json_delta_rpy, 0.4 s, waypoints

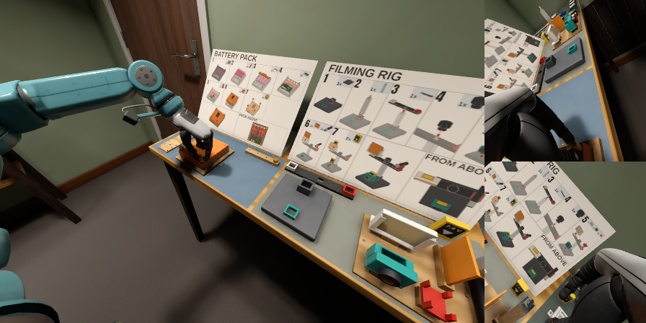R 478 -332 217, 0 0 -100, 100 0 0, 16, tips 15 25 125, 15 69 126, 6 43 74. L 530 290 54, 0 0 -100, -23 97 0, 3, tips 16 -33 124, 16 -58 125, 7 -45 63. Base. Head 24 41. Camera 248 34 354, 69 31 -66, 41 -91 0

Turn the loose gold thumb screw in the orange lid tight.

{"right": {"position": {"x": -0.2, "y": 0.0, "z": 0.4}, "thumb": {"thumb_x": -0.1, "thumb_y": -0.5, "thumb_z": 0.0}, "index": {"index_x": -0.1, "index_y": -0.1, "index_z": 0.0}, "middle": {"middle_x": -0.1, "middle_y": 0.3, "middle_z": -0.4}}, "left": {"position": {"x": -1.4, "y": -0.5, "z": -0.9}, "rotation": {"roll": -0.2, "pitch": -0.1, "yaw": -54.7}, "grip": 0.00, "thumb": {"thumb_x": 0.5, "thumb_y": -11.6, "thumb_z": -3.7}, "index": {"index_x": 2.0, "index_y": 13.1, "index_z": -4.8}, "middle": {"middle_x": 0.0, "middle_y": 0.0, "middle_z": -0.1}}}
